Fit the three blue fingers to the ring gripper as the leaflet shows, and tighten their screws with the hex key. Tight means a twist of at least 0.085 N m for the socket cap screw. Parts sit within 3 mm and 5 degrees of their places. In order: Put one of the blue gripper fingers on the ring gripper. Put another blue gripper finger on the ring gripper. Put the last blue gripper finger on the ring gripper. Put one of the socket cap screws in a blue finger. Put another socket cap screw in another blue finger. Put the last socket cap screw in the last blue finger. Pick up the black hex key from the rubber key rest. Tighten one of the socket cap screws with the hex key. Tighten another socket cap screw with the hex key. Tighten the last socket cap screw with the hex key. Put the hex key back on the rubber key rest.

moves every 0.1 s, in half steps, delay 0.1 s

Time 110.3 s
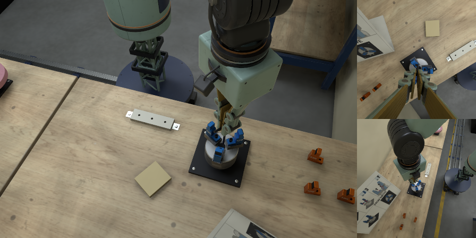C558 R521640333500600500437500578003e490481419

R505498503500414500500
R505498503500414500500
R505498505500416500500
R505498505500416500500
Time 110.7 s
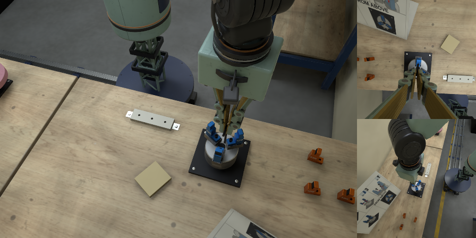C558 R522640334500600500403500525003e490480420

R503498503500414500500
R503498503500414500500
R505498503500414500500
R505498505500416500500
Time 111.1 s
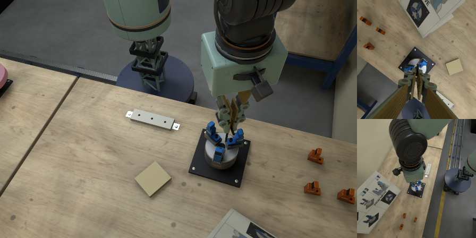C558 R522639334500600500407500464003e491480420

R505498505500414500500
R505498503500414500500
R505498503500414500500
R505498505500416500500
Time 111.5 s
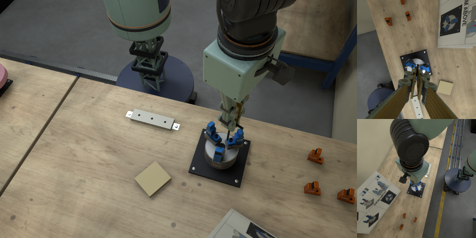C558 R524639335500600500446500416003e491480421

R503500505500416500500
R503498505500414500500
R505498503500414500500
R505498503500414500500
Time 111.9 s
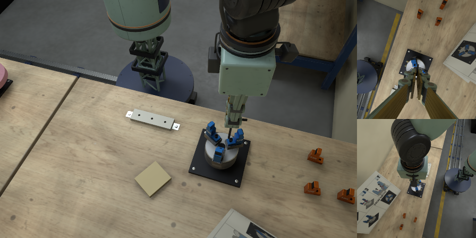C558 R524639336500600500505500400003e492479422

R505498505500414500500
R503500505500414500500
R503498505500416500500
R503498503500416500500
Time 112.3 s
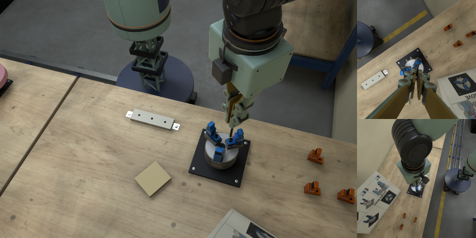C558 R526638337500600500563500422003e492479422

R505498503500418500500
R503500503500430500500
R503500503500446500500
R502500502500470500500
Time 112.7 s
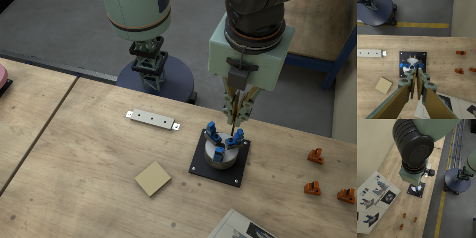C558 R526638338500600500594500467003e493478423

R500500500500490500500
hold
hold
R500518500
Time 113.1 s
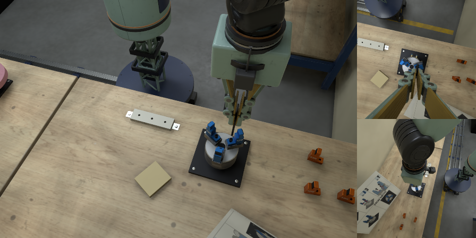C558 R526638338500600500597500475003e493479423

R500534502
R500536500
R500520500
R500510500
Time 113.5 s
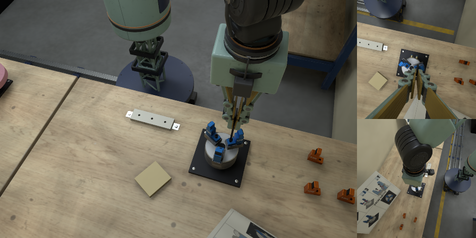C558 R526644338500600500597500475003e494481420

R500512500
R500508500500498500500
hold
hold
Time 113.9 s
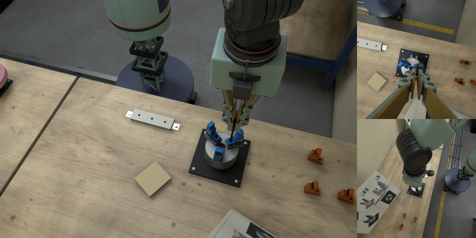C558 R526645338500600500597500476003e494482420

hold
R500502500500506500500
R500502500500534500500
R500502500500564500500
R500502500500582500500
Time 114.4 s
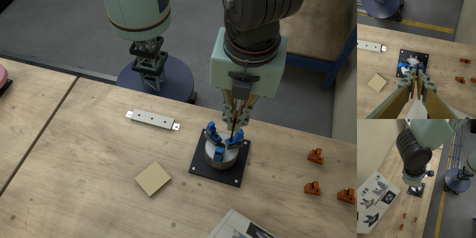C558 R526645338500600500592500461003e494482420

R500502500500584500500
R500502500500584500500
R500502500500584500500
R500502500500584500500
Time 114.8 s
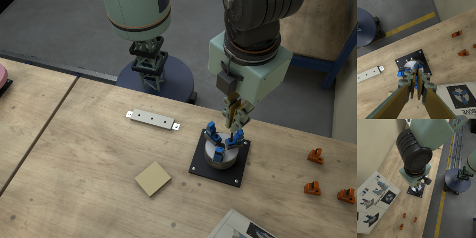C558 R526645338500600500553500415003e494482420

R500502500500582500500
R500502500500582500500
R500502500500584500500
R500502500500584498500
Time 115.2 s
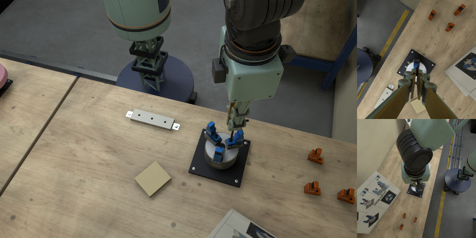C558 R526645338500600500495500400003e494482420

R500502500500582498500
R500502500500582500500
R500502500500584500500
R500502500500582500500
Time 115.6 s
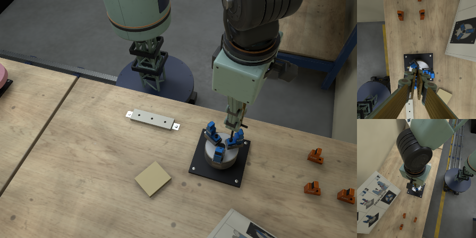C558 R526645338500600500438500421003e494482420

R500502500500582498500
R500502500500584500500
R500502500500584500500
R500502500500582500500
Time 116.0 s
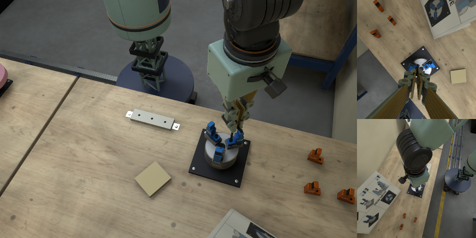C558 R526645338500600500404500471003e494482420

R500502500500582500500
R500502498500584500500
R500502500500584500500
R500502500500582500500
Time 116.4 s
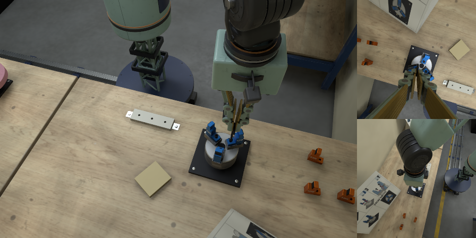C558 R526645338500600500405500531003e494482420

R500502500500582500500
R500502500500582500500
R500502500500584500500
R500502500500584500500
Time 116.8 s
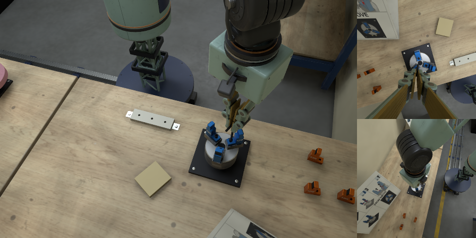C558 R526645338500600500439500579003e494482420

R500502500500584500500
R500502500500582500500
R500502500500582500500
R500502500500584500500
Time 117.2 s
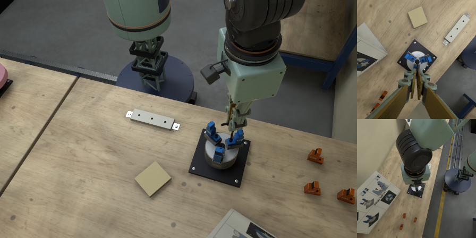C558 R527645338500600500495500600003e494482420

R500502500500584500500
R500502500500584500500
R500502500500582500500
R500502500500582500500
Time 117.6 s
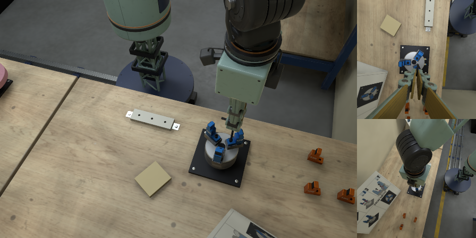C558 R527645338500600500554500584003e494482420

R500502500500578500500
R500502500500550500500
R500502500500518500500
hold
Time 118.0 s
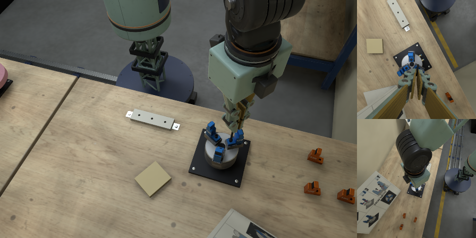C558 R527645338500600500585500553003e494482420

hold
R500494500
R500490500500494500500
R500490500500464500500
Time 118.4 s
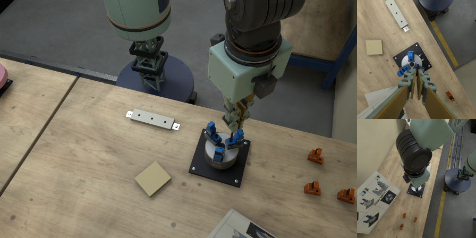C558 R527644338500600500584500554003e494482420

R500496500500434500500
R500500500500418500500
R500498500500414500500
R500498500500416500500
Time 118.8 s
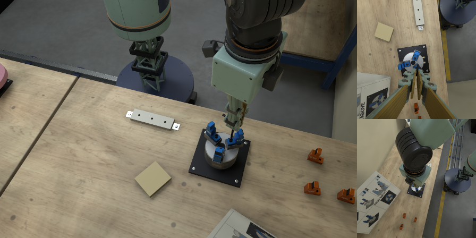C558 R526644338500600500545500589003e494481420

R500500500500416500500
R500500500500416500500
R500500500500416500500
R500500500500414500500
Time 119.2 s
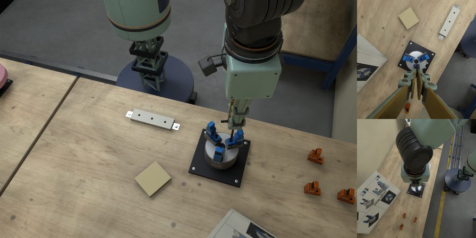C558 R527644338500600500485500599003e494481421

R500500500500414500500
R500500500500416500500
R500500500500416500500
R500500500500414500500
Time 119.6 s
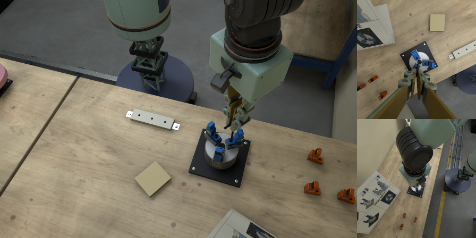C558 R527644338500600500430500571003e494481421

R500500500500414500500
R500500500500414500500
R500500500500416500500
R500500500500416500500
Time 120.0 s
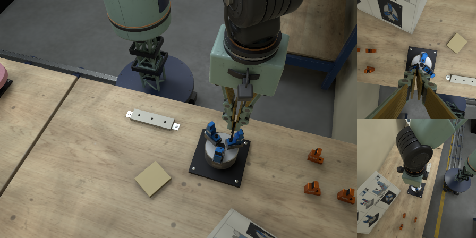C558 R527644338501600500401501516003e494481420

R498500500500416502500
R498500500500414502500
R500500500500414500500
R502500500500414500500
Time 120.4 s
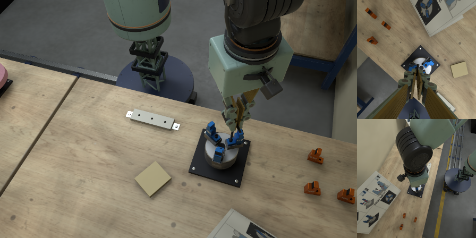C558 R526644338500600500410500456003e494481420

R500500500500416500500
R500500500500416500500
R500500500500416500500
R500500500500414500500
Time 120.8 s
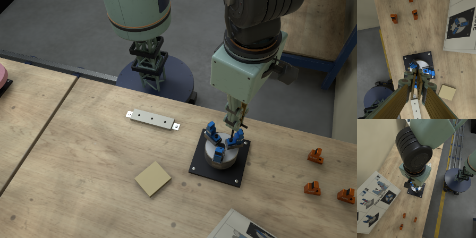C558 R526644338500600500460500409003e494481420

R500500500500414500500
R500500500500414500500
R500500500500416500500
R500500500500416500500
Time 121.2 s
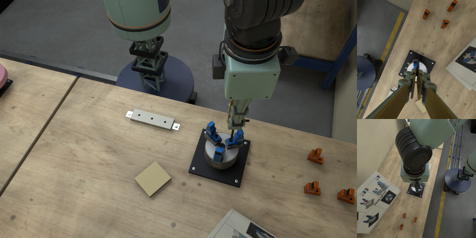C558 R526644338500600500514500401003e494481420

R500500500500416500500
R500500500500414500500
R500500500500414500500
R500500500500416500500
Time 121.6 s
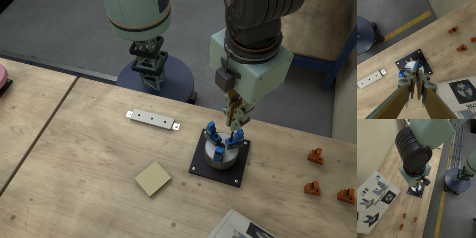C558 R526644338500600500569500427003e494481420

R500500500500422500500
R500500500500450500500
R500500500500480500500
hold
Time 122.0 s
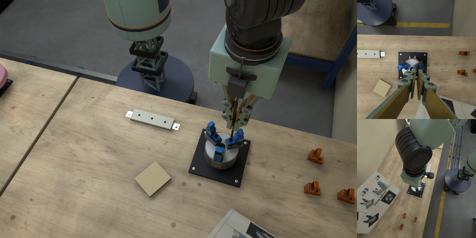C558 R526644338500600500591500458003e494481420

hold
R500504500
R500506498
R500508498
R500508500
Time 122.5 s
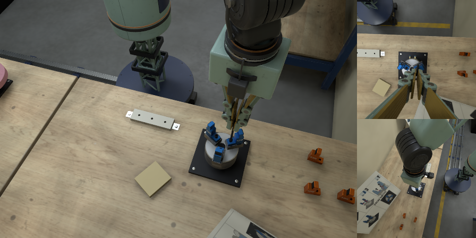C558 R526645338500600500591500458003e494482420

R500506500498506500500
R500502500498518500500
R500502500500544500500
R500502500500570500500
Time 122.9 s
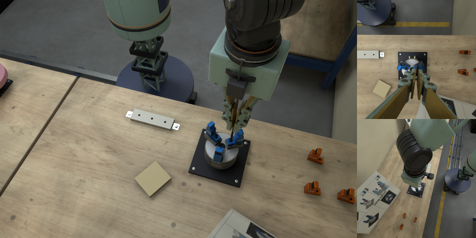C558 R527645338500600500587500450003e494482420

R500502500500582500500
R500502500500584500500
R500502500500584498500
R500502500500584498500
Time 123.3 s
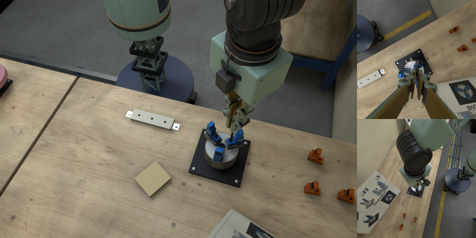C558 R526645338500600500544500410003e494482420

R500502500500584500500
R500502500500584500500
R500502500500584500500
R500502500500584498500
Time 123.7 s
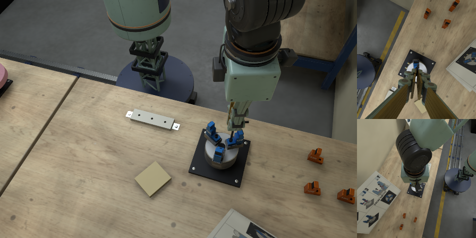C558 R526645338499600500484500401003e494482420

R500502498500584498500
R500502498500584500500
R500502500500584500500
R500502500500584500500
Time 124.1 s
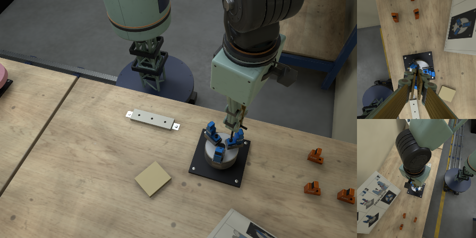C558 R526645338500600500430500428003e494482419

R500502500500584500500
R500502498500584500500
R500502500500584500500
R500502500498584500500
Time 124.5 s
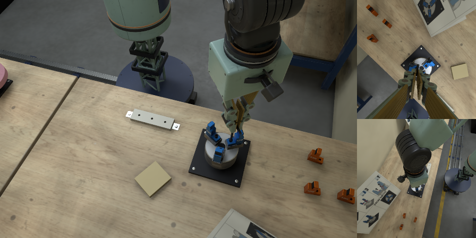C558 R526645338500600501402500482003e494482419

R500502500498584500500
R500502498500584500500
R500502498500584500500
R500502498500584500500
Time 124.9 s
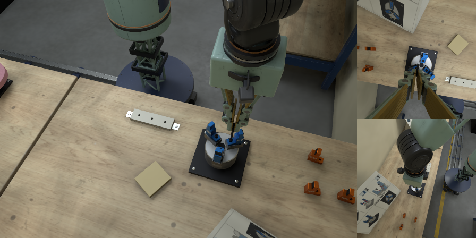C558 R526645338500600500409500542003e494482419

R500502500498584500500
R500502500500584500500
R500502500500584500500
R500502500500584500500
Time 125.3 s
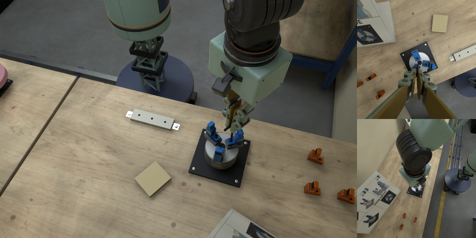C558 R526645338500600500450500587003e494482420

R500502500500584500500
R500502500500584500500
R500502500500584500500
R500502500500584500500
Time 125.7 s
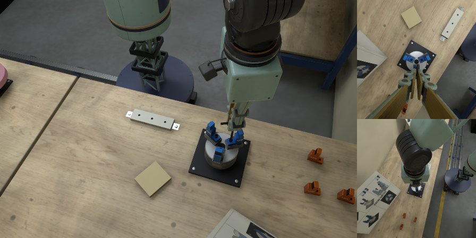C558 R526645338500600500509500600003e494482420

R500502500500584500500
R500502500500584500500
R500502500498584500500
R500502500498578500500
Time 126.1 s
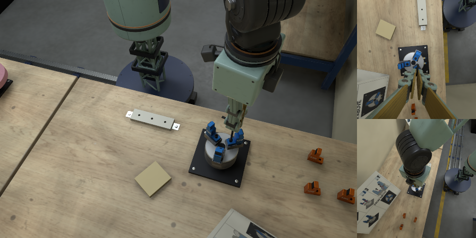C558 R526645338500600500565500576003e494482420

R500502498500550500500
hold
hold
hold
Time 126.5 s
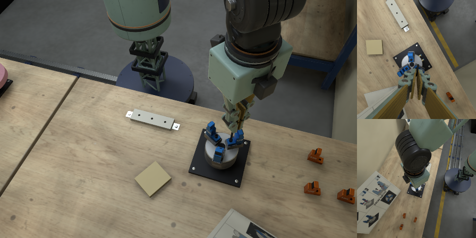C558 R527645338499600501585500553003e494483419

R500494500
R500490500500494500500
R500488500500466500500
R500496500498434500500
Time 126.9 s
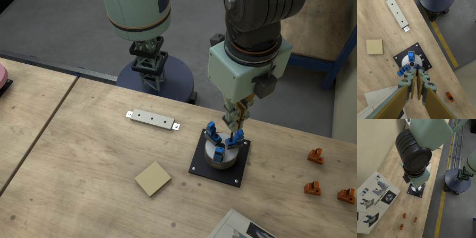C558 R526644338500600500582500557003e494481420

R500500500500416500500
R500500500500414500500
R500500500500416500500
R500500500500416500500
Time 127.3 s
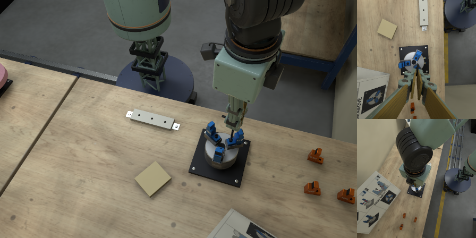C558 R526644338500600500537500593003e494481420

R500500500500416500500
R500500500502416500500
R500500500502416500500
R500500500500414500500
